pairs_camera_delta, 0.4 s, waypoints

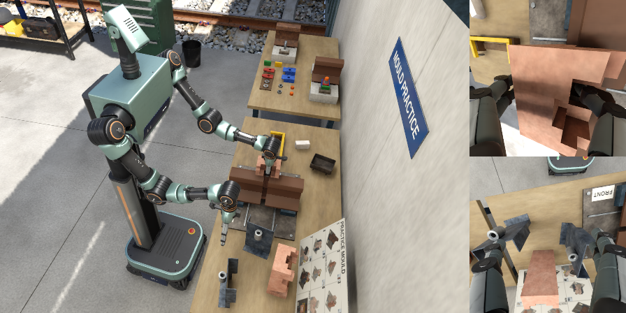R -24 293 1346, -2 68 73, 31 -69 66, 126, tips 0 -75 146, 12 74 147, -12 74 147. L 179 48 1690, 4 39 92, -19 91 -38, 82, tips 0 51 146, 12 -48 147, -12 -48 147. Base. Camera 1469, 2 -68 -73

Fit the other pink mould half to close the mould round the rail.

R: position x=+0 y=-1 z=+0 rotation rx=-0.1 ry=+0.0 rz=+0.0 middle middle_x=+0 middle_y=+0 middle_z=+0 | L: position x=+3 y=-57 z=-54 rotation rx=+0.0 ry=-0.1 rz=+0.1 grip=-1 thumb thumb_x=+0 thumb_y=-2 thumb_z=+1 index index_x=+0 index_y=-1 index_z=+0 middle middle_x=+0 middle_y=-1 middle_z=+0 | base forward=+0 left=+0 turn_left=+0.0
